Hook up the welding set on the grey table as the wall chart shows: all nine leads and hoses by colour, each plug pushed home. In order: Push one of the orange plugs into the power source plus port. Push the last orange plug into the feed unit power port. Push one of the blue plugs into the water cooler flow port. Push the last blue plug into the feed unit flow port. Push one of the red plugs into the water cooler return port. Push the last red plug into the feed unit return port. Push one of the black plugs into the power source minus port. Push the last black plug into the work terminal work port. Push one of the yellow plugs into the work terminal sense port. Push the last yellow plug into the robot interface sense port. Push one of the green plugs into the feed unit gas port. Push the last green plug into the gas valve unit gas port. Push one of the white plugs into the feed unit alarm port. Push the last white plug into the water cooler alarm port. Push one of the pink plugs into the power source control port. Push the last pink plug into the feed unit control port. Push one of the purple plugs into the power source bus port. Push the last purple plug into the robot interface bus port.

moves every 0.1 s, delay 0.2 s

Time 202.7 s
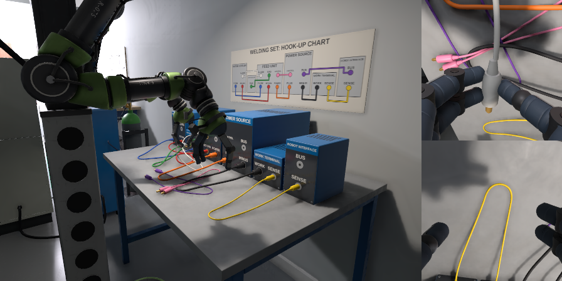C513 R502558428504600505421500562084t500449645i512550647m488550647e412499392 L474564516504599485590503544011t500514644i512485646m488486646e372514509

L516500572502470499500t500477488i500522490m500521490
L500500571501470499500
L485500570501470499500
L471500567501470500500
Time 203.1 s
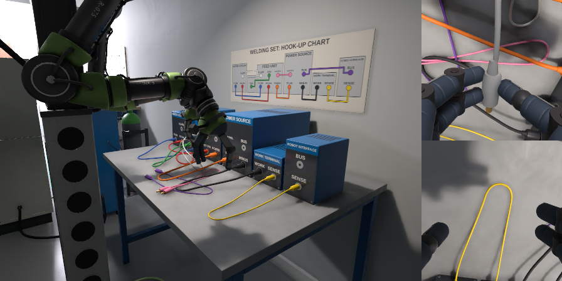C513 R502558428504600505421500562084t500449645i512550647m488550647e412499392 L482564541509599488569502572011t500514644i512485646m488486646e384517507

L463500564502470500500
L458501562502470500500
L457501561501470500500
L457501561501471501500
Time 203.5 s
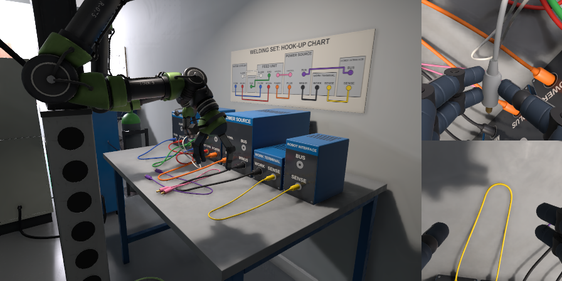C513 R502558428504600505421500562084t500449645i512550647m488550647e412499392 L472564564513599492539502592011t500514644i512485646m488486646e387517504

L457501562501472501500
L457501562501472501500
L458500563501473501500
L459501564501474501500
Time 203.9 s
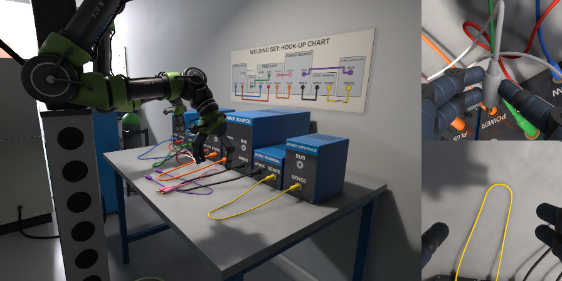C513 R502558428504600505421500562084t500449645i512550647m488550647e412499392 L457564585515599497506502600011t500514644i512485646m488486646e392518505

L462501566502475501500
L466502568502475501500
L469503570501476501500t500478489
L473504572501478501500
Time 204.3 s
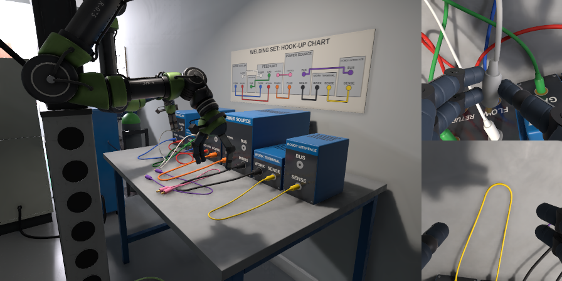C513 R502558428504600505421500562084t500449645i512550647m488550647e412499392 L444564607515599503475501597011t500514644i512485646m488486646e400518515

L477506572501480501500
L487510567501483501500
L498513559501487500500
L509515544501492500500
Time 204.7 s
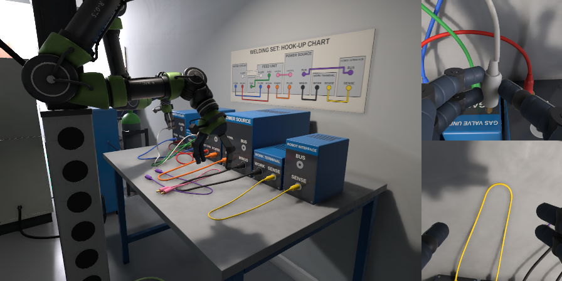C513 R502558429504600505421500562084t500449645i512550647m488550647e412499392 L435566632514599506451501587011t500514644i512485646m488486646e407515534

L515515529
L513510515
hold
hold
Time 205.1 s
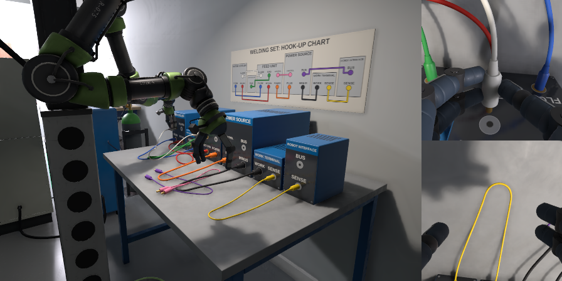C513 R502558429504600505421500562084t500449645i512550647m488550647e412499392 L437572647513599508443501582011t500514644i512485646m488486646e411511547

hold
hold
hold
hold
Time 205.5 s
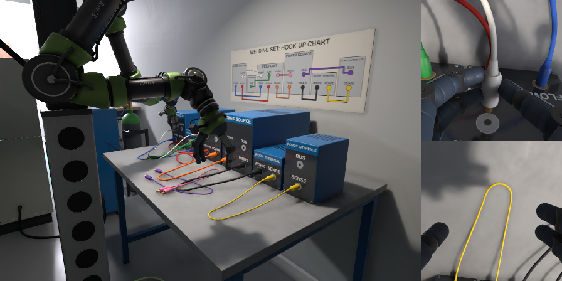C513 R502558429504600505421500562084t500449645i512550647m488550647e412499392 L438572648513599508443501582011t500514644i512485646m488486646e412510548

hold
L500498499
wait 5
L503499501500500501500
L506498504500501502500
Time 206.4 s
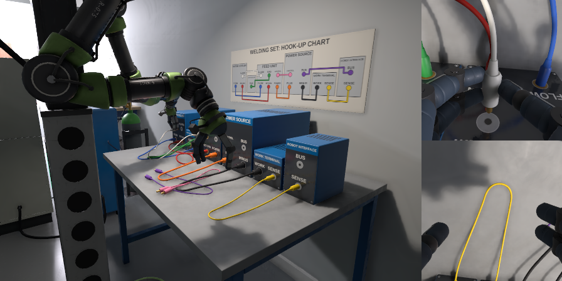C513 R502558429504600505421500562084t500449645i512550647m488550647e412499392 L438572648513599508443500582011t500514644i512485646m488486646e412510548

L509498506
L509498506
L510498506500500501500
L510498506
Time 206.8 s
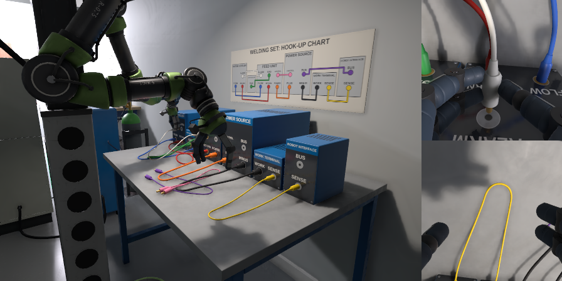C513 R502558429504600505421500562084t500449645i512550647m488550647e412499392 L441572650511599508443500582011t500514644i512485646m488486646e413509550

L510498506
L510498506
L510498507t500479490i500522489m500522489
L510498507
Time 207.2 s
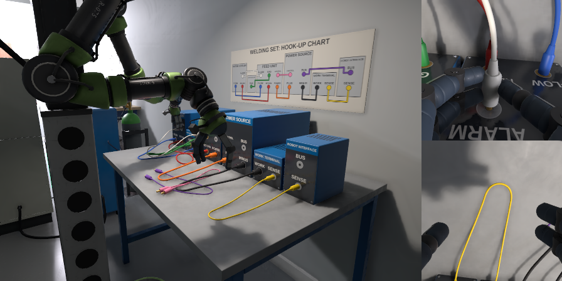C513 R502558429504600505421500561084t500449645i512550647m488550647e412499392 L444572652510599508443500582011t500514644i512485646m488486646e416507554

L510497506
L509497506
hold
L506498504
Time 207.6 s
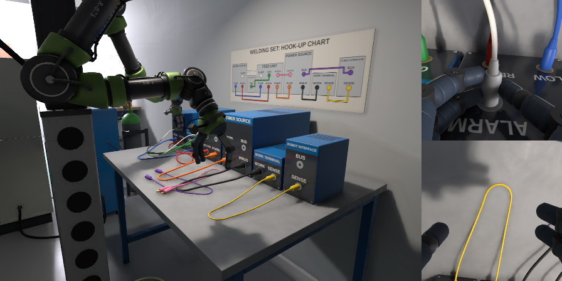C513 R502558428504600505421500561084t500449645i512550647m488550647e412499392 L445572653510599507443500582011t500514644i512486646m488486646e417506556

hold
hold
L503498502
L499498499
L497498498
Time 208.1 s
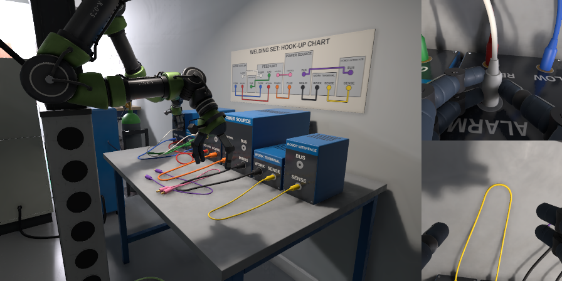C513 R502558428504600505421500561084t500449645i512550647m488550647e412499392 L445572653510599507443500582011t500514644i512486646m488486646e417506556

L497499497
hold
hold
hold
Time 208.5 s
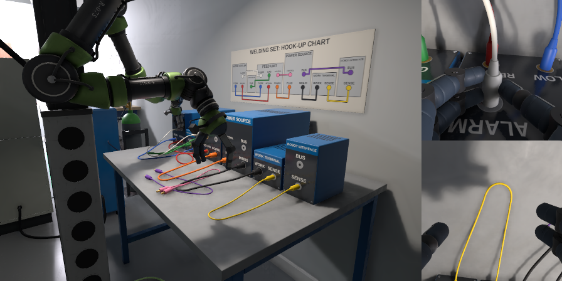C513 R502558429503600505421500562084t500449645i512550647m488550647e412499392 L445572653510599508443499582011t500514644i512486646m488487646e416507554

R492505507501510500500t500504500i500496500m500497500 Lt500482492i500518492m500517492
R484510517501520500500t500512500i500488500m500489500 Lt500493498i500507498m500507498
R478514525501532500500t500512500i500488500m500489500 Lt500501500i500499500m500499500
R476516528503539499500t500512500i500488500m500488500 Lt500502500i500498500m500498500
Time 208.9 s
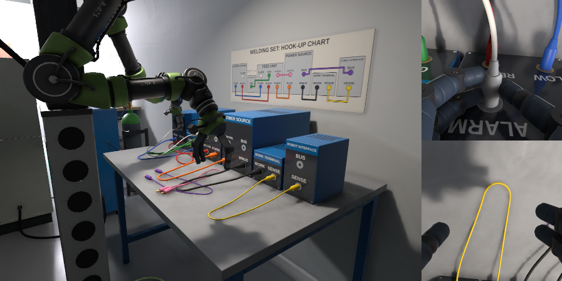C513 R500559431504600506428499569076t500453645i512546647m488547647e417499387 L445572653511599508443499582012t500515645i512485646m488486646e416507554

R475517529510541497500t500512500i500488500m500488500 L498499498t500503500i500497500m500497500
R473517529516540495500t500512500i500488500m500488500 L497497498t500503500i500496500m500496500
R474516527520540496500t500503500i500497500m500497500 L490488492t500512500i500489500m500489500
R476514524521542499500t500508498i500494499m500494499 L482477483t500519500i500481500m500481500
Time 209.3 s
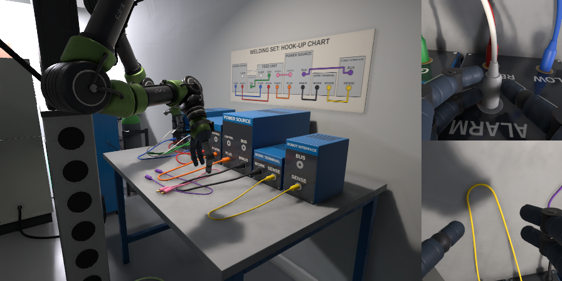C513 R492565442512599512466492594046t500469646i512531647m488532647e436503377 L445572652510599508443499582018t500518645i512482646m488483646e416507554

R479513521519543503500t500504500i500497500m500496500 L476471469t500525500i500475500m500475500
R481511518517543506500t500507499i500495499m500494499 L474470455t500524500i500476500m500475500
R483510518514542508500t500516495i500487497m500487497 L478478442499502500500
R484510518511542510500t500502500i500498500m500497500 L485486434499503501500t500508500
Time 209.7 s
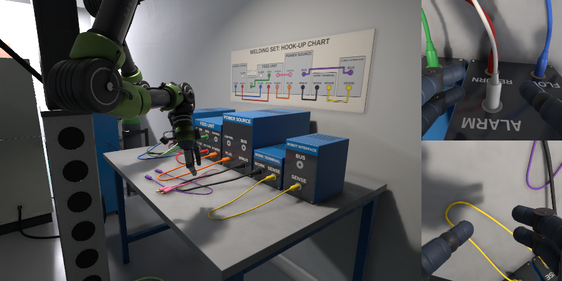C513 R485570450522594526515471595035t500475645i512527646m488527647e441502374 L438563643511599508443499582068t500543645i512458647m488458647e411512544

R485510518507542511500t500495502m500501501 L498493430499504501500
R485509519505543513500 L510496430499505501500
R485509520501543514500 L523497433498506501500
R484510522498544515500 L530497435498507502500
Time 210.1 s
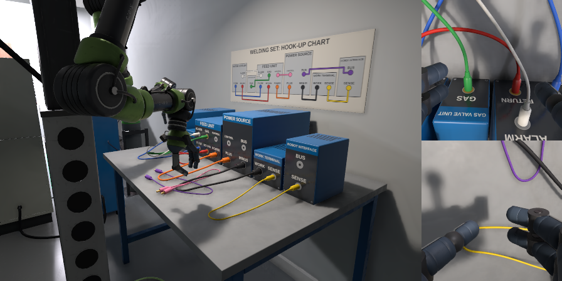C513 R479573456524594523562467571030t500476645i512524646m488523646e442505378 L436560620510599508447499585084t500551645i512450647m488450647e404517524

R483512524493544515500m500501500 L530498435498507502500
R481513526489543515500 L524498434498507502500
R480514529486543515500 L507498433498507501500
R478515531484542513500 L489498433499507501500
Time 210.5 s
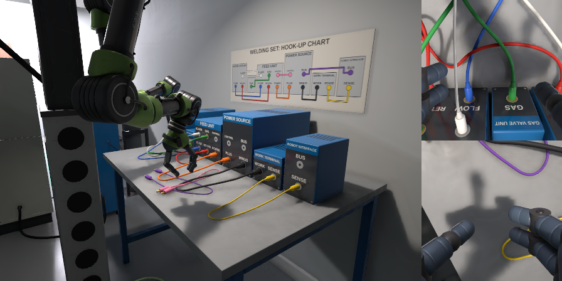C513 R473577464516599505594483531033t500474646i512524646m488525647e447511388 L446559598508600506454499589084t500551645i512450647m488450647e398518511

R476515531488543510500 L473499435499507501500
R475516531494544505500 L463499437499507501500
R476517529498543502500 L458499440498507501500
R478517527500539501500 L457499441498507501500
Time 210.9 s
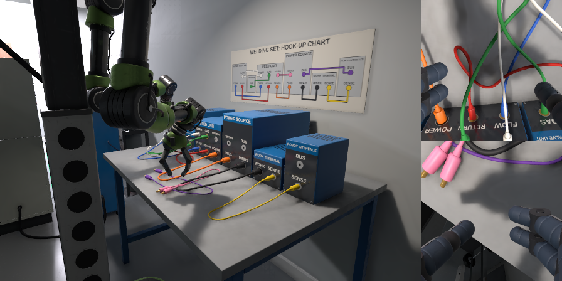C513 R465583474501599485598496481033t500474646i512524646m488525647e453515398 L439558575507600504461499592084t500551645i512450647m488450647e382515496

R481516524501531501500 L461499446499506501500
R484514520501522501500 L466499453499504501500
R490509513501513500500 L472499463499503501500
L478499471
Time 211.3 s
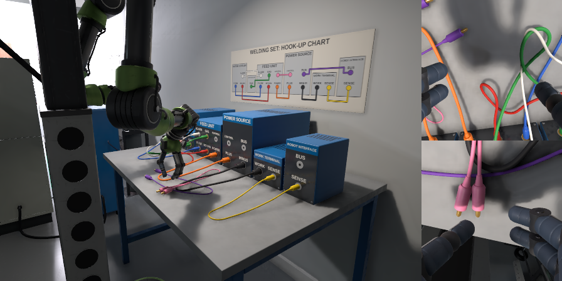C513 R458589483494599485583496445033t500474646i512524646m488525647e456515399 L426558556506600503468499595084t500551645i512450647m488450647e363505481

L487499482
hold
hold
L500500500
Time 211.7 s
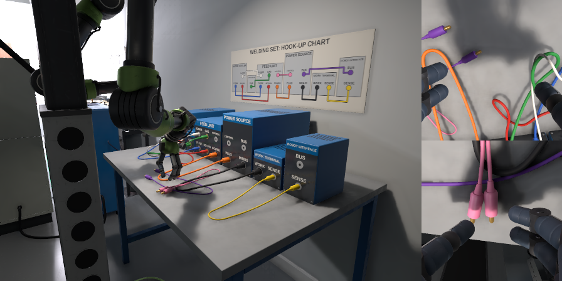C513 R457590484494599486580496440033t500474646i512524646m488525647e457515399 L420557548505600502469500595084t500551645i512450647m488450647e354499478

hold
hold
hold
hold
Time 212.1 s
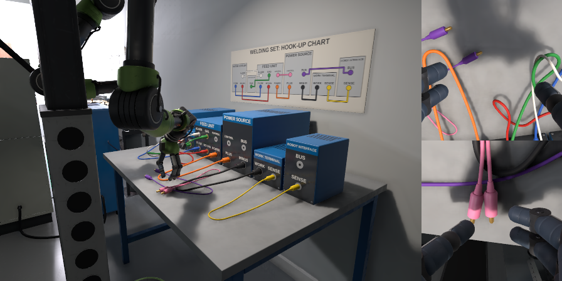C513 R457590484494599486580496440033t500474646i512524646m488525647e457515399 L420558548505600502469500595084t500551645i512450647m488450647e354499478

R502501499 L500501500
hold
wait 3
R502507498500502500500t500501500m500499500
R504514495501504500500t500508498i500495499m500494499
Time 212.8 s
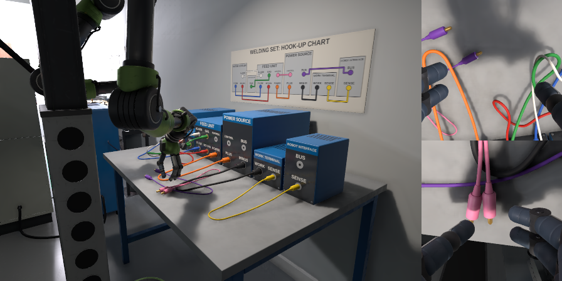C513 R457590484494599486580496440033t500474646i512524646m488525647e457515399 L420558548505600502469500595084t500551645i512450647m488450647e354499478

R505520494501505499500t500503500i500498501m500497500
R504521495501504499500t500506498i500496499m500495499
R503519497500503499500t500513495i500490497m500490497
R501516498t500499500i500499500m500500501
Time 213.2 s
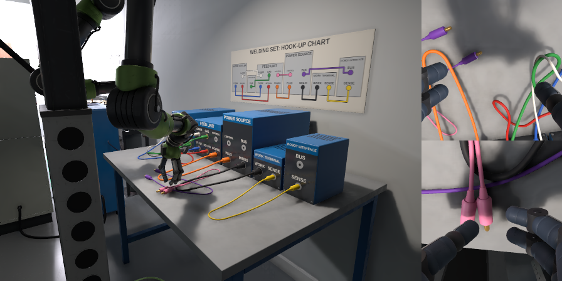C513 R459596482494599487577496437025t500479645i512522646m488521646e456515399 L420558548505600502469500595084t500551645i512450647m488450647e354499478

R499510501500501500500t500495502m500503501
R496506503
R495504504
R494505504t500498501
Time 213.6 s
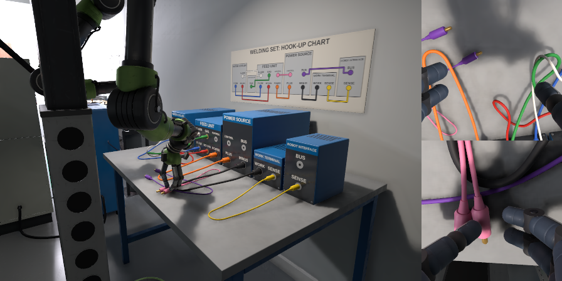C513 R459600483494599487576496435023t500480645i512520646m488520646e456515400 L420558548505600502469500595084t500551645i512450647m488450647e354499478

R496507504
R498509502
R499507501
hold
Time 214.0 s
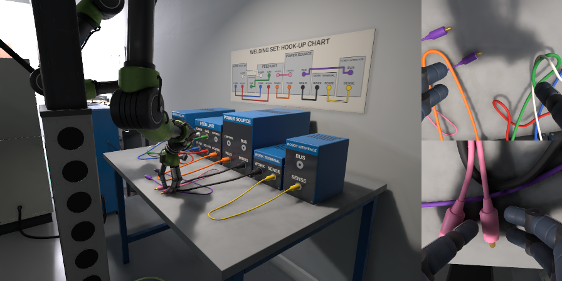C513 R457603484494599487576496435025t500478646i512520646m488521646e457516401 L420558548505600502469500595084t500551645i512450647m488450647e354499478

hold
hold
hold
Rt500505500i500496500m500496500
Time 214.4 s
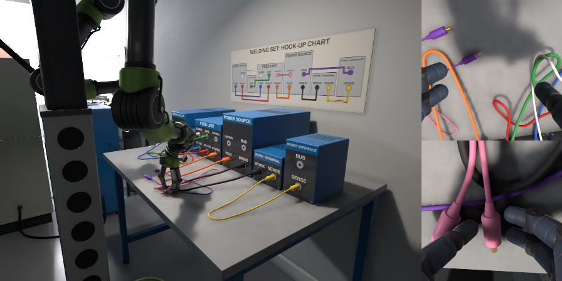C513 R457603484494599487576496435025t500478646i512520646m488521646e457516401 L420558548505600502469500595084t500551645i512450647m488450647e354499478

hold
Rt500505500i500496500m500496500
Rt500505500i500496500m500495500
Rt500505500i500496500
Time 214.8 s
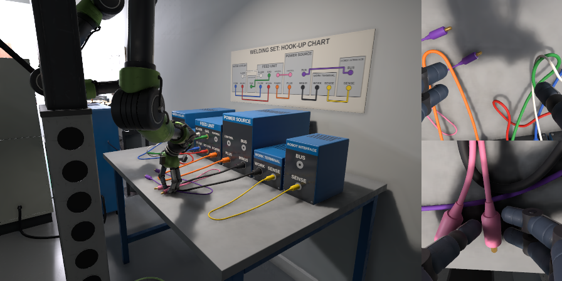C513 R457603484494599487576496435017t500483646i512517646m488518646e457516401 L420558548505600502469500595084t500551645i512450647m488450647e354499478

Rt500501500i500501500m500495500
Rt500509496i500494498m500494498
Rt500519490i500486494m500486494
Rt500527485i500478490m500480490
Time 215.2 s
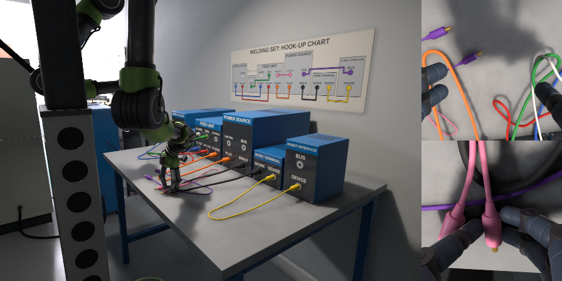C513 R457603484494599487576496435014t500485646i512516647m488515647e457516401 L420558548505600502469500595084t500551645i512450647m488450647e354499478

Rt500524486
Rt500523487m500479490
Rt500523488i500478490
hold
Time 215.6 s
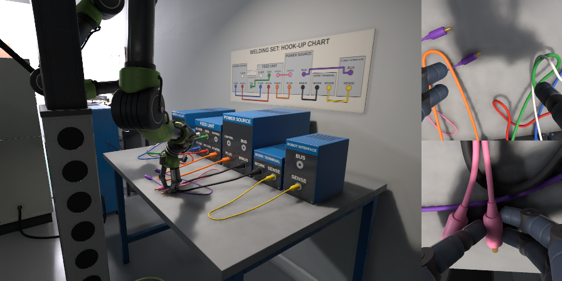C513 R457604484494599487576496435011t500488644i512516646m488515646e457516401 L420558548505600502469500595084t500551645i512450647m488450647e354499478

hold
R506488507500495500500
R512476514500488500500
R517466521500477500500
R520464525500467501500
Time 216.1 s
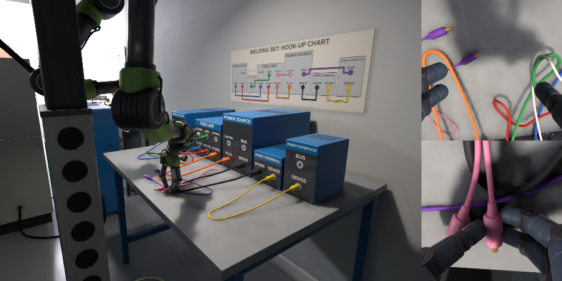C513 R459600486494599487580496440011t500488644i512516646m488515646e457516403 L420558548505600502469500595084t500551645i512450647m488450647e354499478

R521466527500459501500
R522469528500456501500
R523473529502455499500t500522489i500477490
R523476530505456497500
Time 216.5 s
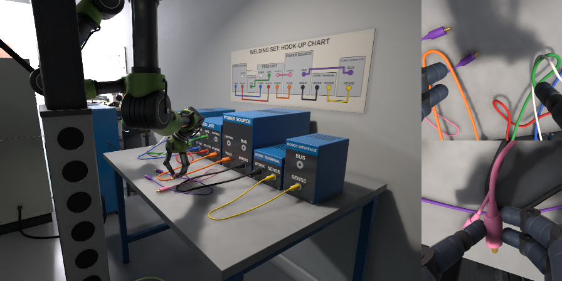C513 R466589495500599486598497479011t500488644i512516646m488515646e460518417 L420558548505600502469500595084t500551645i512450647m488450647e354499478

R523480529511458493500
R523483529518460489500
R522485527520460487500
R520487525519459485500
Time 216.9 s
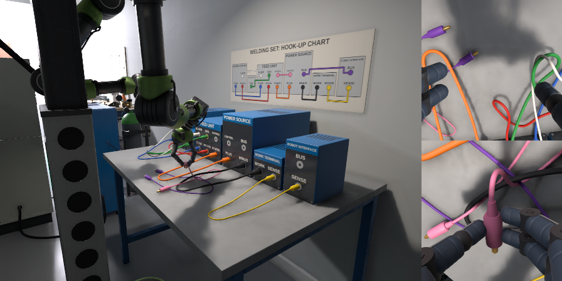C513 R474581506511599501595489529011t500487644i512516646m488515646e463518427 L420558548505600502469500595084t500551645i512450647m488450647e354499478

R518488523515459484500
R516490521511459483500
R516491520507460483500
R515491519503461484500
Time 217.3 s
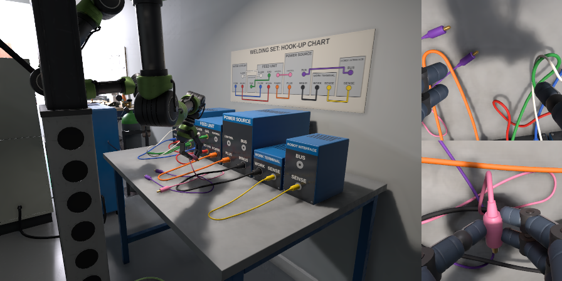C513 R481577515521593529567465566011t500487644i512516646m488515646e463518426 L420558548505600502469500595084t500551645i512450647m488450647e354499478

R514491518500463485500
R514492517498464485500
R514492518495464485500
R515491519493464486500
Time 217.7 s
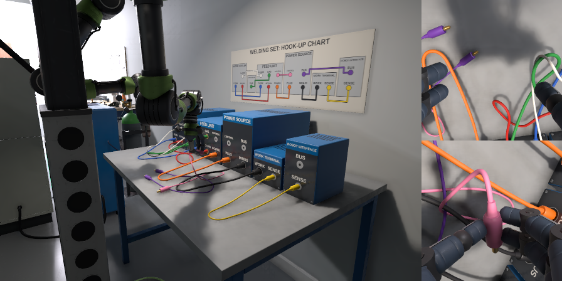C513 R487574522521589541524455586011t500487644i512516646m488515646e463518429 L420558548505600502469500595084t500551645i512450647m488450647e354499478

R517490522489463486500
R519489524486463487500t500521490m500478490
R523489529481463489500
R527490534477465492500
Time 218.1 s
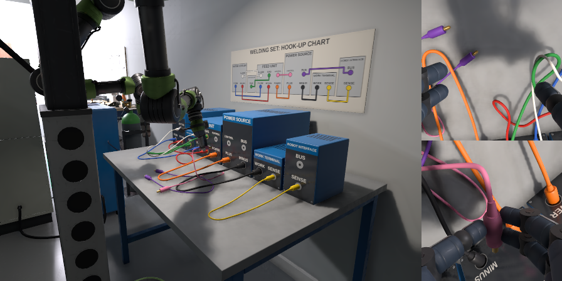C513 R493571529518590540476465591011t500487644i512516646m488515646e464517438 L420558548505600502469500595084t500551645i512450647m488450647e354499478

R531495536474473496500
R533500535475483499500
R530505528481492500500
R525508521490497501500
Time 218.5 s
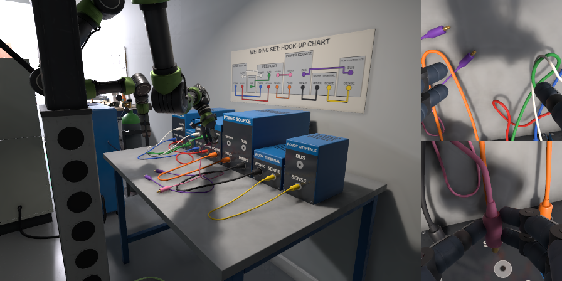C513 R503570541513598518444493583011t500487644i512515646m488515646e469509461 L420558548505600502469500595084t500551645i512450647m488450647e354499478

R516507511496500500500
hold
hold
hold
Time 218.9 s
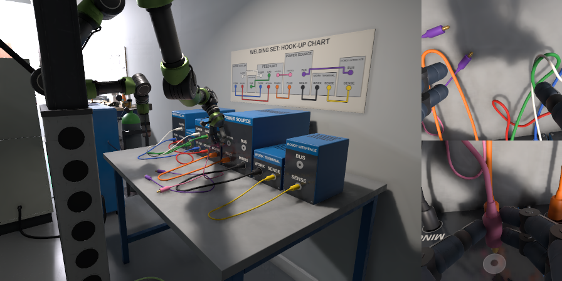C513 R509572547512599508442501582011t500487644i512515646m488515646e473502473 L420558549505600502469500595084t500551645i512450647m488450647e354499478

hold
hold
hold
hold
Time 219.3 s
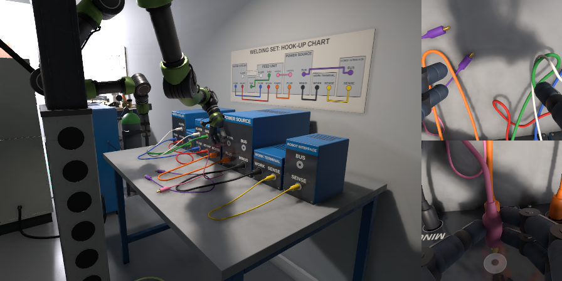C513 R509572547513599509442500582011t500487644i512515646m488515646e473502473 L420558548505600502469500595084t500551645i512450647m488450647e354499478

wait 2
R503499500
R507499501501499500500t500521490i500477489m500478489
R510498503
R511498504
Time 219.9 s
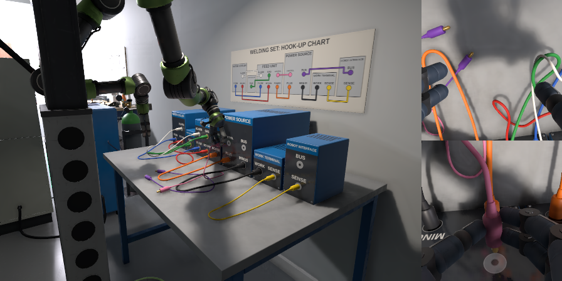C513 R510572547513599509442500582011t500487644i512515646m488515646e474501474 L420558548505600502469500595084t500551645i512450647m488450647e354499478

R511498505
R510498506
R509498506
R509498506
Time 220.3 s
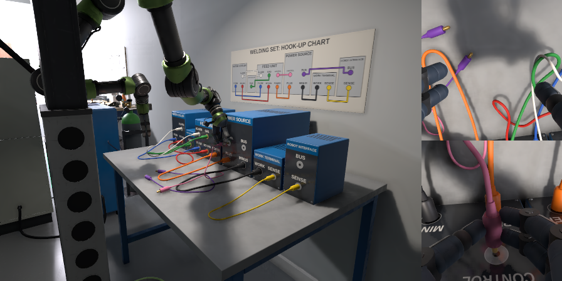C513 R514572549513599509442500581011t500487644i512515646m488514646e476499476 L420558549505600502469500595084t500551645i512450647m488450647e354499478

R510498506
R511498506
R510497506
R509497505
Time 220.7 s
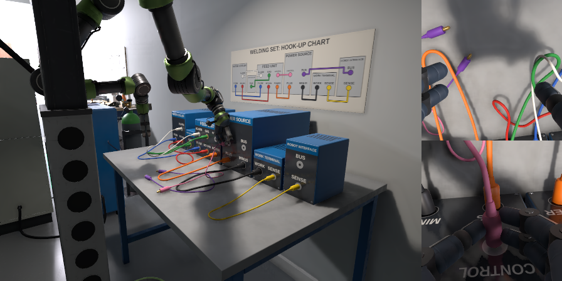C513 R516572551512599509441500581011t500487644i512515646m488514646e477497479 L420558548505600502469500595084t500551645i512450647m488450647e354499478

R507498504
hold
R507498503
R506498503
